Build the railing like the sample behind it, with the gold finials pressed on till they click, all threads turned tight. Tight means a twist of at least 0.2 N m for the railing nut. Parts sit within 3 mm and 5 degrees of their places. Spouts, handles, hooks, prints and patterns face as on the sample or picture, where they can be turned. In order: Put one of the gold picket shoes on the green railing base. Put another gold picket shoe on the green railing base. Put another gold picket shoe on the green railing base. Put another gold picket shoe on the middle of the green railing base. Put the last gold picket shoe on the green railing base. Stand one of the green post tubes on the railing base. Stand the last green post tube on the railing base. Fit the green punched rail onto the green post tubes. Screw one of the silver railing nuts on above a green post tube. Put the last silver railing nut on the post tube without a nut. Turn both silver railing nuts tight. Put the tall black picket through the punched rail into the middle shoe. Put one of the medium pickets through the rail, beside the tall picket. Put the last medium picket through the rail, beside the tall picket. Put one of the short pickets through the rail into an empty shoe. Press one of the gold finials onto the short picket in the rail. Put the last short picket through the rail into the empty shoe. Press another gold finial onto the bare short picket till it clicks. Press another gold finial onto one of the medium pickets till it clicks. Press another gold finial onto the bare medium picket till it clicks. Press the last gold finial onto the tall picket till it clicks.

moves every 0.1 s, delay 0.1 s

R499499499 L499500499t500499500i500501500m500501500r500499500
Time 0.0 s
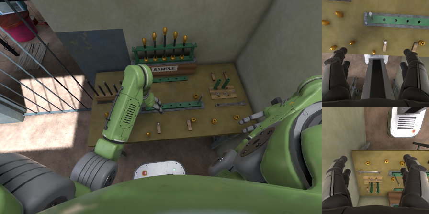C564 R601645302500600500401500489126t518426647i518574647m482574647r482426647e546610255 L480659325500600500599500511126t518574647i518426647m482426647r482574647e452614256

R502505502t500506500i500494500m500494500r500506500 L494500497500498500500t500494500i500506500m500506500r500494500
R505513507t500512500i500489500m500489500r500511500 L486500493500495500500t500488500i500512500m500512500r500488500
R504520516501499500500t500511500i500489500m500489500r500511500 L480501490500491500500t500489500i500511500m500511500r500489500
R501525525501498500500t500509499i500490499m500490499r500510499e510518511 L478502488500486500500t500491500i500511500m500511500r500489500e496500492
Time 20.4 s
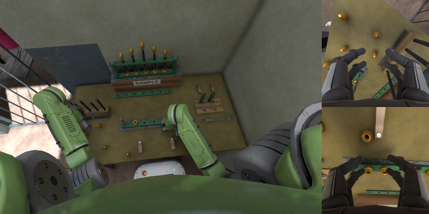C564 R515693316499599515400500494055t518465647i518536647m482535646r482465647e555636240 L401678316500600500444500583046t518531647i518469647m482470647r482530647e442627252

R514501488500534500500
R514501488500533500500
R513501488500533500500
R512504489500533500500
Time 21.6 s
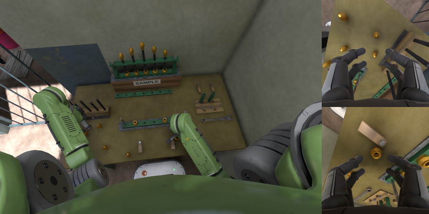C564 R525700307511599510432500573055t518465647i518536647m482535646r482465647e558636235 L401677316500600500444500583046t518531647i518469647m482470647r482530647e442627252

R497514499t500512500i500488500m500488500r500512500
R499508499500499500500t500512500i500488500m500488500r500512500
R501504499t500512500i500487500m500488500r500512500
Rt500502499i500495499m500497499r500504499
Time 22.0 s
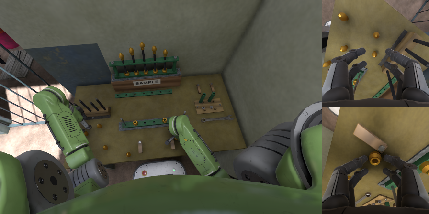C564 R524705307511599510431500573034t518476647i518526647m482524646r482475647e558637236 L401678316500600500444500583046t518531647i518469647m482470647r482530647e442627252

R502503498500500499500t500508497i500486496m500489496r500512496
R502502498t500513494i500477491m500482492r500519492
R502493498500498499500t500517493i500475490m500480491r500521491
R501482499500494500500t500517494i500475491
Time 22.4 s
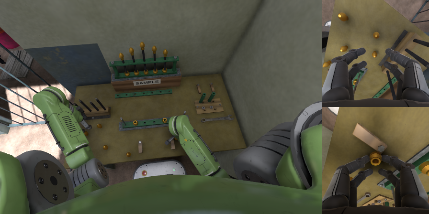C564 R524705307511599510431500573025t518481646i518521646m482511643r482490643e558637236 L401678316500600500444500583046t518531647i518469647m482470647r482530647e442627252

R496473502500484500500t500513496i500483495m500498500r500502500
R490470506500475500500t500508498i500489498m500504503r500496503
R480479512500469500500t500510497i500486496m500501502r500498501
R471491518500467500500t500511496i500482494m500497499r500502499
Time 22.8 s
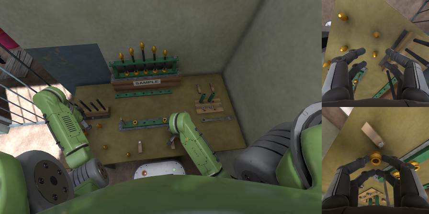C564 R522695308508599513416500555025t518481646i518521647m482508642r482493642e558636235 L401677316500600500444500583046t518531647i518469647m482470647r482530647e442627252

R466496522500466499500t500513495i500480492m500494497r500506497
R465497522500466500500t500515494i500478491m500492496r500507496
R465497522500466501500t500517493i500476490m500491496r500509496
R465497522500466501500t500518493i500475490m500491496r500509496
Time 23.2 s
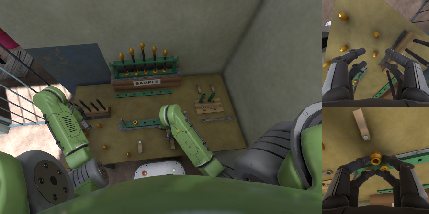C564 R508693317502599515400501507024t518481646i518521646m482506642r482494642e552638246 L401677316500600500444500583046t518531647i518469647m482470647r482530647e442627252

R465497521500466500500
R467498520500466500500
R474504517500469501500
R482511512500474501500
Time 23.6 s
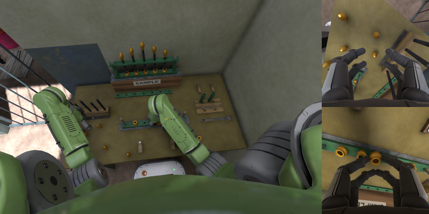C564 R492692327494599513410501456024t518482646i518521646m482506642r482494642e543638258 L401678316500600500444500583046t518531647i518469647m482470647r482530647e442627252

R492518505501484501500
R499520500501493501500
R501514498
R501506498500499500500
